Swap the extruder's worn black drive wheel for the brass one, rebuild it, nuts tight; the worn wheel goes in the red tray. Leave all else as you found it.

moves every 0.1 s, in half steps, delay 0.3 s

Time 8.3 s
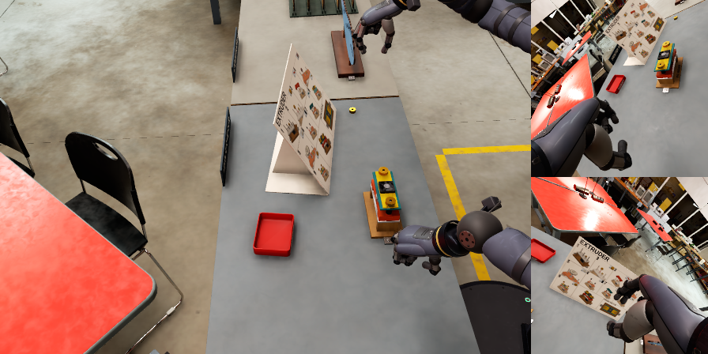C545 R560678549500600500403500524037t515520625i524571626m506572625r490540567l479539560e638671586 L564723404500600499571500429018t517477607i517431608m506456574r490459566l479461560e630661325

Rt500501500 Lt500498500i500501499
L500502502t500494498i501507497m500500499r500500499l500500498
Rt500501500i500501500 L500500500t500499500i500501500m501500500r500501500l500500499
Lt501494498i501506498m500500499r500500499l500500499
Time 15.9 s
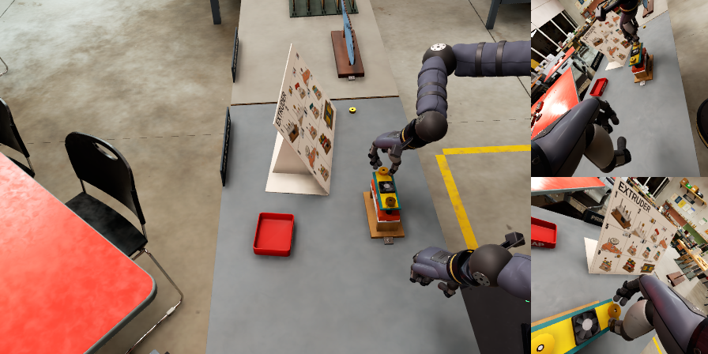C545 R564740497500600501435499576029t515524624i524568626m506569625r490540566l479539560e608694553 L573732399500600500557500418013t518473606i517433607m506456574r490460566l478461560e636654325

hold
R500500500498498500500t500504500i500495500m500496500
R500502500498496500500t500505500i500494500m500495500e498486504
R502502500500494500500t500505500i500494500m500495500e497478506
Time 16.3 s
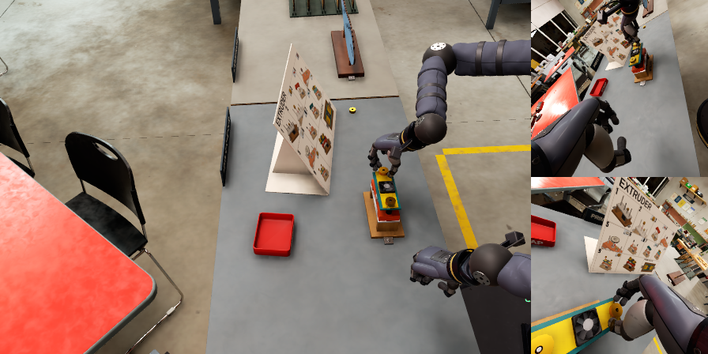C545 R564741497500600501434499575029t515524624i524568626m506569625r490540566l479539560e608693553 L573732399500600500557500418013t518473606i517433607m506456574r490460566l478461560e636654325

R500500500500490500500t499500500i500494500m500495500e499480508
R500500500500480500500t500501500i500498500m500499500e506484515
R502500500500466500500t501512497i499494498m500495498r500500499l500500499
R502500500500436498500t502524492i498489496m500491496r500500497l500500497
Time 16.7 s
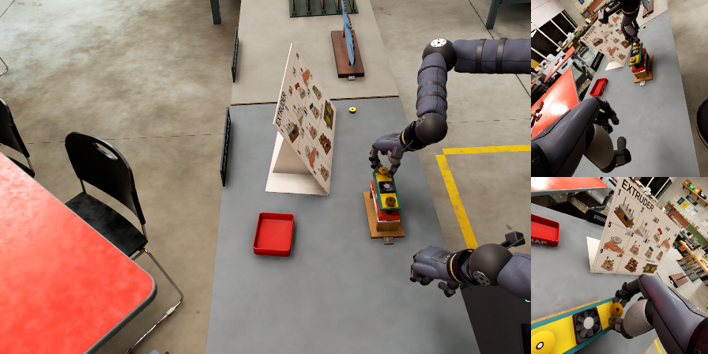C545 R564742497500600500432500573021t515528625i524564626m506564626r490540566l479539560e608691554 L573732399500600500557500418013t518473606i517433607m506456574r490460566l478461560e636654325

R500500500500408498500t502526491i498487495m500489495l501500497
R500500500498394500500t501520493i498489496m500492496r500500497
R500500500498392500500t501523492i498488496m500491496r500500497l501501497
R500498500498398500500t502526490i497486495m499489495
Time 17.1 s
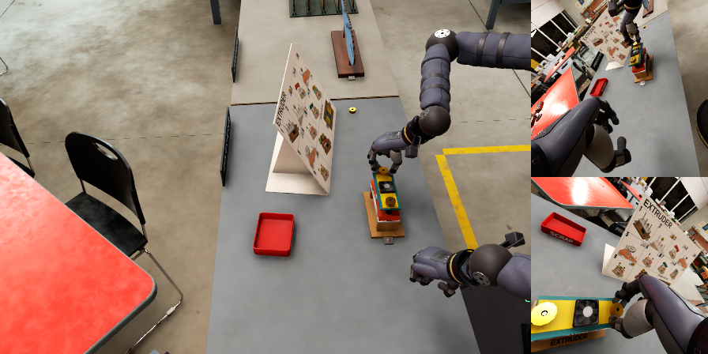C545 R564742497501600501410501543018t516529624i524563626m506563625r490540564l479539558e611687561 L573732399500600500557500418013t518473606i517433607m506456574r490460566l478461560e636654325

R500500500498406500500t502528489i497484494m499488494r500500497l500500498
R500500500498416500500r500501497l500500498e523466524
R500500500498424500500m500489495l500500498
R500500500500428500500r500501498l500501498
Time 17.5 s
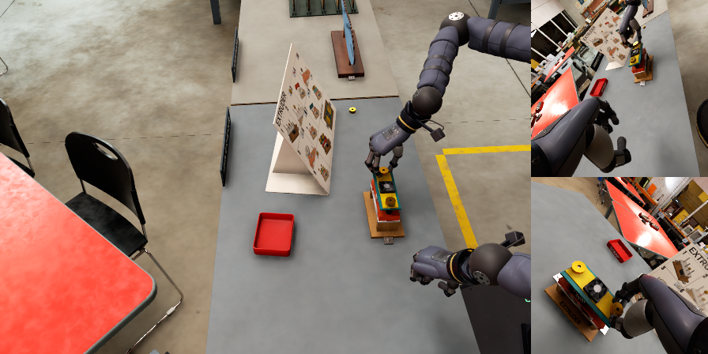C545 R565742497501600501406501467018t516530624i524563626m506562625r490540561l479540555e623683575 L573732399500600500557500418013t518473606i517433607m506456574r490460566l478461560e636654325

R500498500500446500500t501520493i498488496m501493497r500501498l500501498
R500498498498474500500t501519494
Rr499501499l500501499
Rt501522493m500492497r499501499
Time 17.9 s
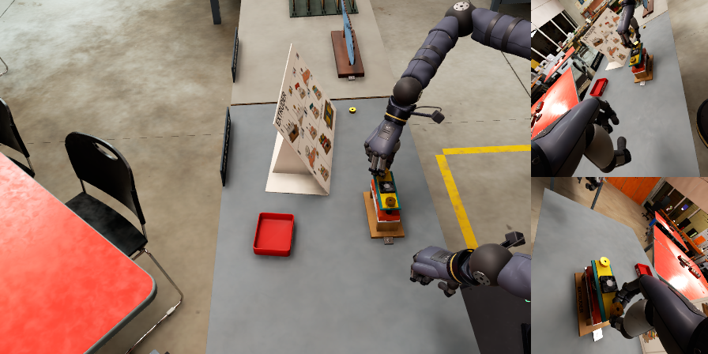C545 R564742497500600501437501422017t516530624i524563626m505562624r490541558l479540552e626677578 L573732399500600500557500418013t518473606i517433607m506456574r490460566l478461560e636654325

Rt501520493m500493497
Rr500502499l500501500
R500498498500502500500t501515495i499491497m500495498r500501500
R489500493502514500500t500505499i500497499m500498499l501500500
R479500490502528500500t500499500i500501500m500501500r500499500l500499500
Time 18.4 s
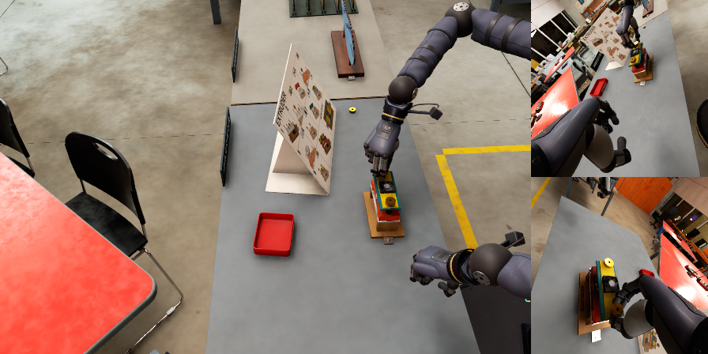C545 R564742497500600500442500418018t515529624i523563626m506562625r490542556l478541551e626677578 L573732399500600500557500418013t518473606i517433607m506456574r490460566l478461560e636654325

R469498493500536502500t500499500i500504501m500503501r500499500
R466500498500538502500t500502499i500506501m500505501
R470500501500538500500t500504499i500506500m500505500
R474500499500538500500t501504499i500507500m500507500r500499504l501499504
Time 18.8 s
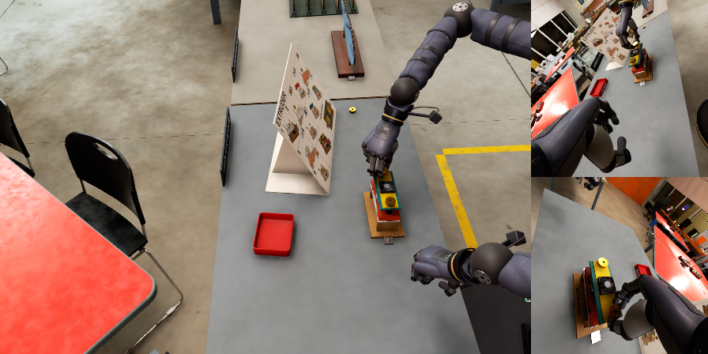C545 R562742496501600500431501427025t516521625i524562625m506562624r490542556l478541551e625677577 L573732399500600500557500418013t518473606i517433607m506456574r490460566l478461560e636654325

R479500490500538502500t502505499m500506500l501499503
R484500484500538502500t503505499i500503500r500499507l501499506
R494500479500538500500t504506499e477504478
R505500475500536500500t507505500r500500504l500500503
